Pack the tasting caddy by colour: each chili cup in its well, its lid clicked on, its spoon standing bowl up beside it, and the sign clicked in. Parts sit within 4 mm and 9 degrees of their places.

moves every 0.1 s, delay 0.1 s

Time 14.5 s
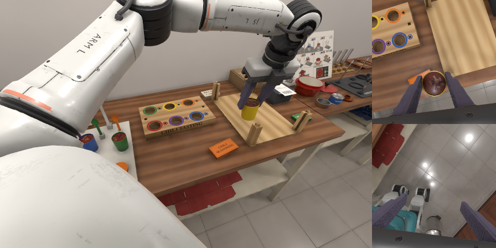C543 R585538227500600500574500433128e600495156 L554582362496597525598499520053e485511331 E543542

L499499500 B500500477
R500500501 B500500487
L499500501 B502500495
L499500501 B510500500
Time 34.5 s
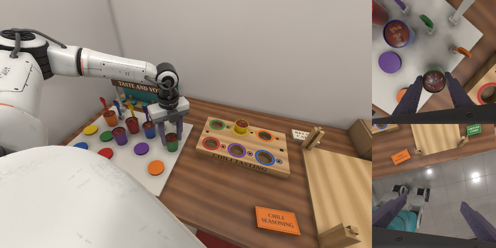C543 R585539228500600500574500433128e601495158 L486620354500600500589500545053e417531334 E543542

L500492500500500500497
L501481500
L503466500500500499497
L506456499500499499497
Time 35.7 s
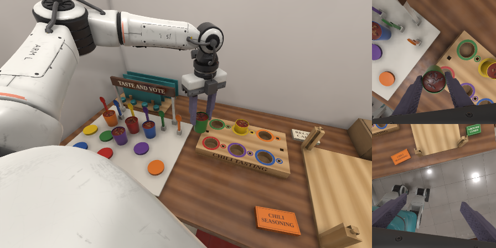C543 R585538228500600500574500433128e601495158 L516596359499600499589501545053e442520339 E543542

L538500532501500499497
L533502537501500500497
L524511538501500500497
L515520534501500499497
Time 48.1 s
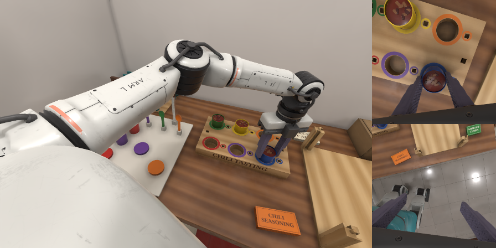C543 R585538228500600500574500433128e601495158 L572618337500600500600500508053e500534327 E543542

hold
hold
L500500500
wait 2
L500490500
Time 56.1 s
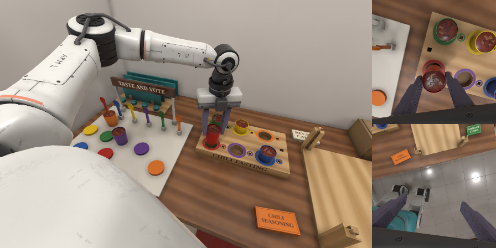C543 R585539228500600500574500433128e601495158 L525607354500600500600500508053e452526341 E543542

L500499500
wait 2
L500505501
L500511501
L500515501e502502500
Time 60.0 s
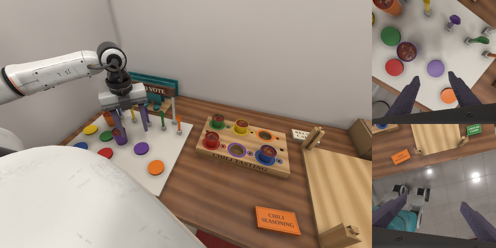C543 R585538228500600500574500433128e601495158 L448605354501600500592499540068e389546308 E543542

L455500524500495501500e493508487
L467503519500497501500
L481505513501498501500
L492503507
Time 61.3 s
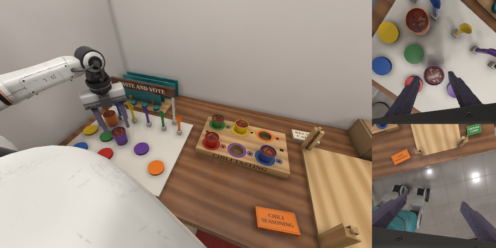C543 R585539228500600500574500433128e601495158 L433612362500600500589500545068e386548303 E543542

L500516500
L500510500e501503501
L500505501
hold
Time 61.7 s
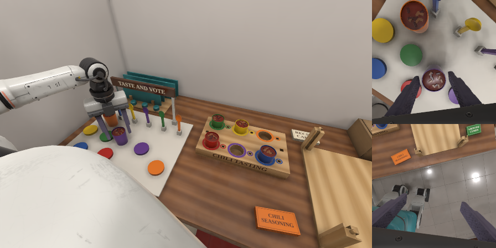C543 R585538228500600500574500433128e601495158 L433619362500600500589500545068e386548304 E543542

hold
L500500500500500500482
hold
L500501500
hold
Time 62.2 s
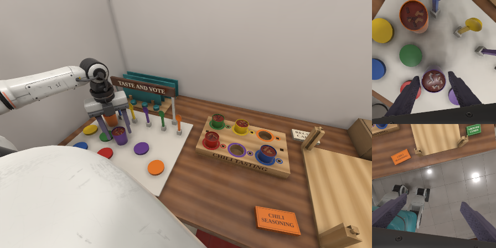C543 R585538228500600500574500433128e601495158 L433619362500600500589500545068e386548304 E543542

hold
hold
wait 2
L500490500500500500497
L501479499500500500497
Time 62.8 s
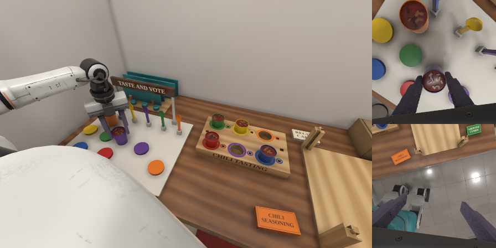C543 R585538228500600500574500433128e601495158 L433619362500600500589500545053e386548303 E543542

L508467498500500500497
L517459498500500500497
L529462496500500500497
L540471494500500500497
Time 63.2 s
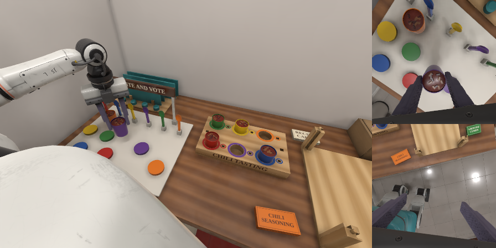C543 R585538228500600500574500433128e601495158 L438604362500600501589500545053e387547305 E543542

L547481493499500500497
L550489493499500500497
L551495492500500500497
L551498492500500500497
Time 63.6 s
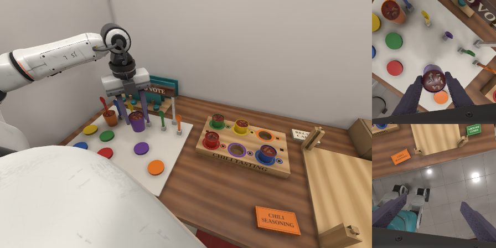C543 R585538228500600500574500433128e601495158 L459596358499600500589500545053e395540317 E543542

L551499492500500500497e531480525
L552499493500500499497e535479525
L552499493e538480523
L552500493e541482521
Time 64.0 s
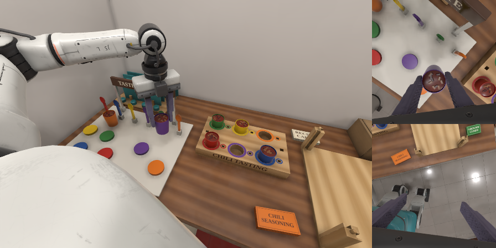C543 R585538228500600500574500433128e601495158 L482596355499600500589501545053e409531329 E543542

L551500493
L551499492
L552499493
L552499493
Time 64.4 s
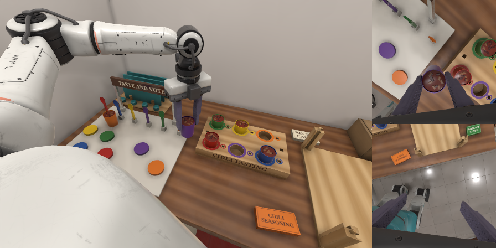C543 R585538228500600500574500433128e601495158 L504596352499600500589501545053e429525337 E543542

L552500493e549491506
L551500492e550493503
L551502493e549497500
L551505493e549499497
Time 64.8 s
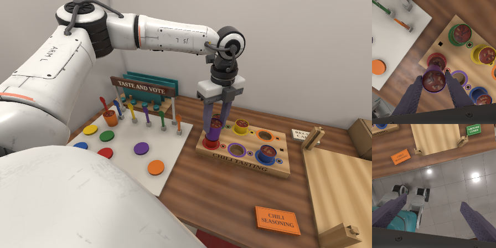C543 R585538228500600500574500433128e601495158 L527597348499600500589501545053e451521340 E543542

L548511493e547505495
L542517494e542509494
L527520496
L512519499
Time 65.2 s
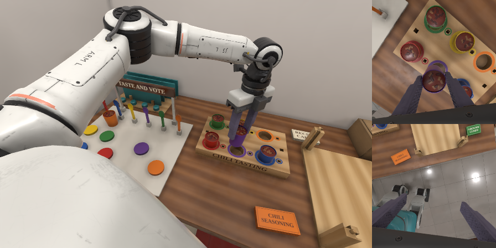C543 R585538228500600500574500433128e601495158 L547603345499600500589501545053e472523338 E543542

L502512500
hold
hold
hold
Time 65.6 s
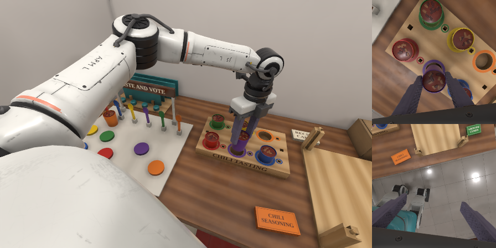C543 R585539228500600500574500433128e601495158 L549607345500600500589500545053e475526338 E543542

L500505500
L500511500
L500516500
L500517500
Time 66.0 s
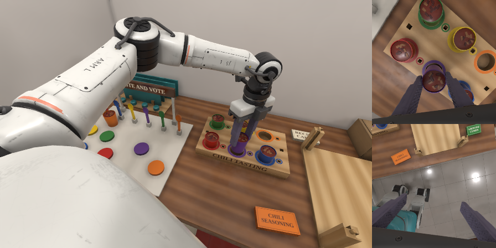C543 R585539228500600500574500433128e601495158 L549610345500600500589500545053e475527338 E543542

L499516500
L500513500
L500509500
L500507500
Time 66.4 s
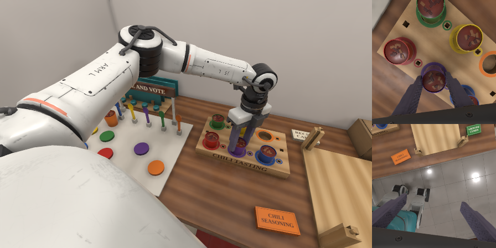C543 R585539228500600500574500433128e601495158 L549617345500600500589500545053e476530338 E543542

L500504500
hold
hold
L500501500500500500515
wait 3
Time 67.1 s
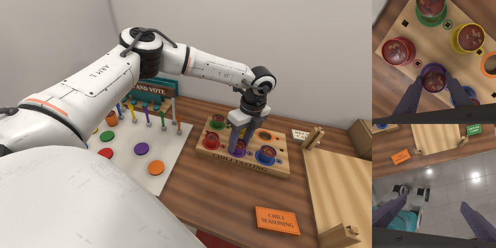C543 R585539228500600500574500433128e601495158 L549618345500600500589500545053e476531338 E543542

hold
hold
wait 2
L500489500
L497479500
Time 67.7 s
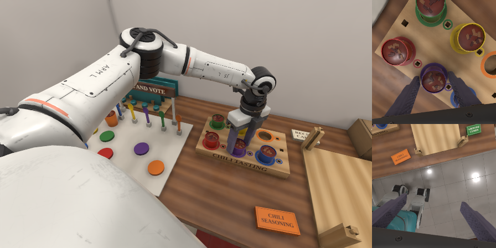C543 R585539228500600500574500433128e601495158 L549618345500600500589500545068e476531338 E543542

L484474501501501501500
L467476501503503502500
L454484502504504502500
L448494502504505502500
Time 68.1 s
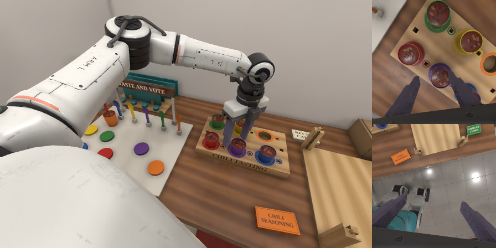C543 R585539228500600500574500433128e601495158 L541608346499600503590500543068e468526340 E543542

L446499505504505502500e451495502
L445500508504505503500e452497499
L445499511504505503500e453501496
L446499513505506503500e451502492
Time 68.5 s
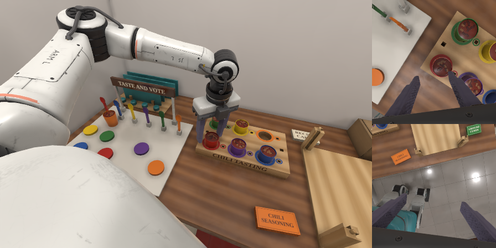C543 R585539228500600500574500433128e601495158 L518607348497599510593499537068e446523341 E543542

L447500514506506503500
L447500516506506503500
L447499517506507503500
L448499518506507502500
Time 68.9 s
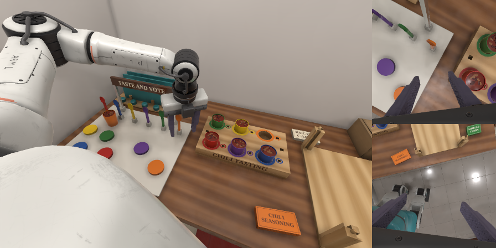C543 R585538228500600500574500433128e601495158 L494606354495598519596499528068e424526336 E543542

L448500519507506502500
L448500519507506502500
L449499519507506502500
L449499520506506502500
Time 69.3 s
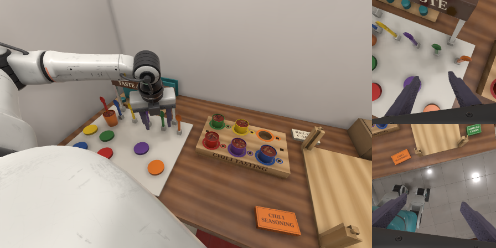C543 R585538228500600500574500433128e601495158 L471605362496596529598499517068e402536323 E543542

L449499521506506502500
L450499522507506502500e475527460
L451499523507506501500
L452499525506506501500
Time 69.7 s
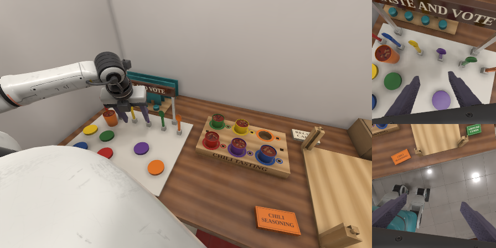C543 R585538228500600500574500433128e601495158 L449605371497592538600500508068e387549305 E543542

L452499527505505501500e489513473
L454499529505505501500e493511479
L456499530505505501500e496508486
L459499530505504501500e498503493
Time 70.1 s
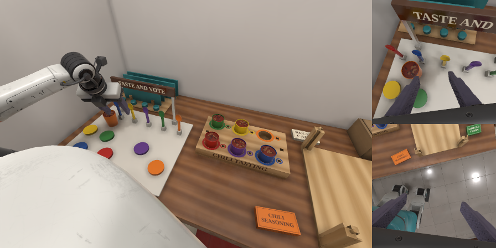C543 R585538228500600500574500433128e601495158 L428605383501589545600500499068e382555293 E543542

L470502523504502500500e499501497
L482504514502501500500e500501499
L492503506
hold
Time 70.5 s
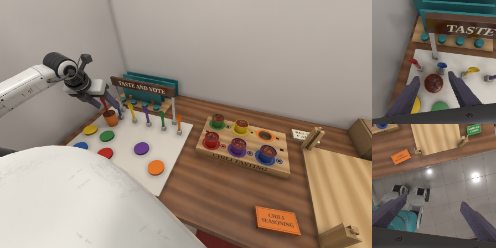C543 R585538228500600500574500433128e601495158 L414606393503587549600500495068e382556291 E543542

hold
hold
hold
L501507500
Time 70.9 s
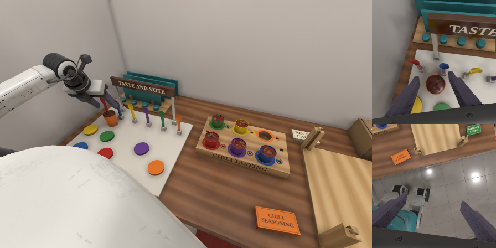C543 R585538228500600500574500433128e601495158 L414606393502587550600500495068e382556291 E543542

L501513499
L500518499
L500521500e500504497
L500519500
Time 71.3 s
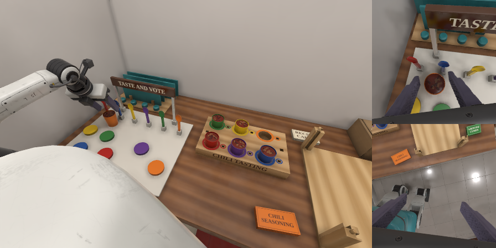C543 R585538228500600500574500433128e601495158 L414611393502587550600500495068e382556291 E543542

L500515500
L500510500
L500506500
hold
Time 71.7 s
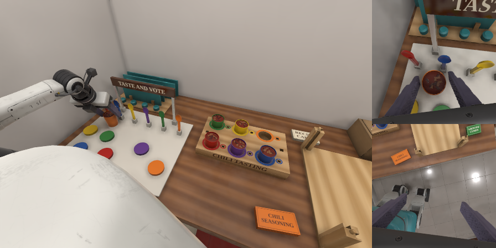C543 R585539228500600500574500433128e601495158 L414618393502587550600500495068e382557291 E543542

hold
L500500500500500500482
hold
hold
hold
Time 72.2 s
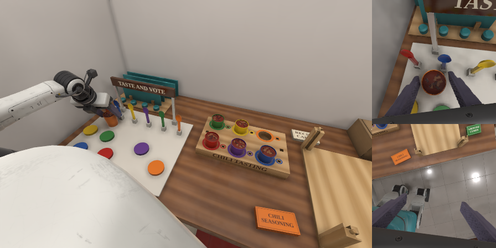C543 R585539228500600500574500433128e601495158 L414619393502587550600500495058e382557291 E543542

hold
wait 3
L500490500500500500497
L501478499e499500498
L505465496e499499499
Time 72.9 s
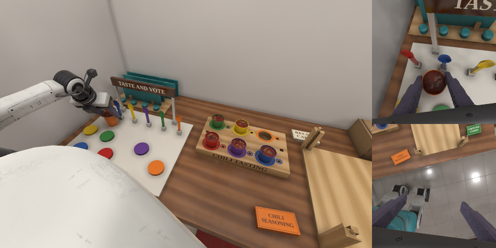C543 R585539228500600500574500433128e601495158 L414617393502587550600500495053e382557290 E543542

L511456491500501500500e499499499
L521459483500501500497e499498499
L530469475500501500497e499499498
L537482470500501500497e500500499
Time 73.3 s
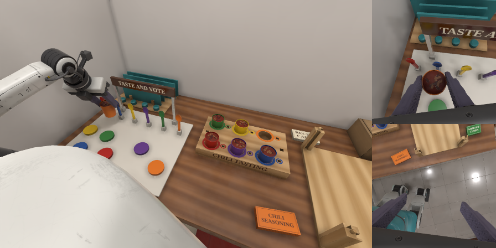C543 R585538228500600500574500433128e601495158 L419600389503587550600500494053e382556290 E543542

L541493468500501500497e500499501
L545499470500501500497e501495507
L548501472500501500497e505493516
L549500476499501500497e508490525
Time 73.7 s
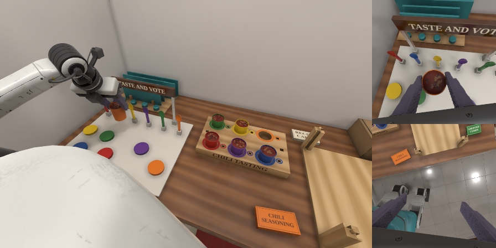C543 R585538228500600500574500433128e601495158 L437595375503586550600500493053e382555291 E543542

L550500478499502499497e512485531
L551500481499502499497e517481537
L552501483500501500497
L553500486500501500497
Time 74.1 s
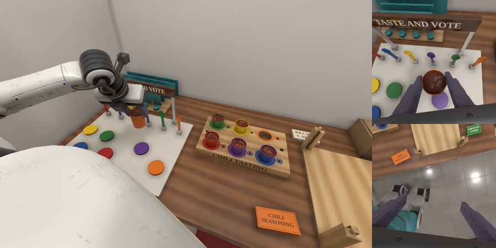C543 R585538228500600500574500433128e601495158 L461596365504586550600501491053e390546310 E543542

L553500487499502499500
L553499488499502499500
L553500490500502499497
L554500491500502499497
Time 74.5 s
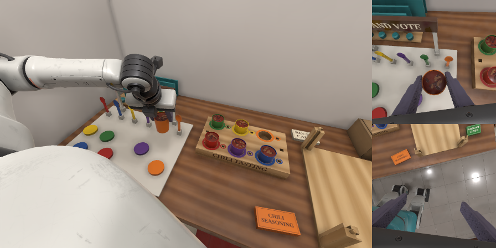C543 R585538228500600500574500433128e601495158 L482596360505587550599501489053e404535325 E543542

L554499491500501500497e558474528
L554499492500501500497e561475521
L554499493500502499497
L554499494500502499497
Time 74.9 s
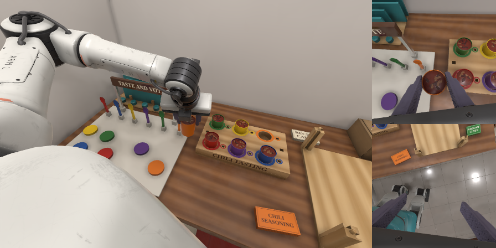C543 R585538228500600500574500433128e601495158 L506596356505587550599501488053e430524337 E543542

L554499496500502500497
L554500498500502500497
L555499500500502499497
L554499502500502499497
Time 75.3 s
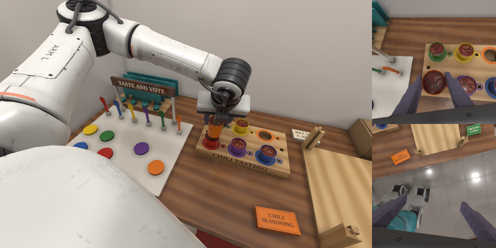C543 R585538228500600500574500433128e601495158 L529596354506587550599501486053e455520340 E543542

L554499505500501499497
L553500508500501499497
L553500512501502499497
L552500517501502499497
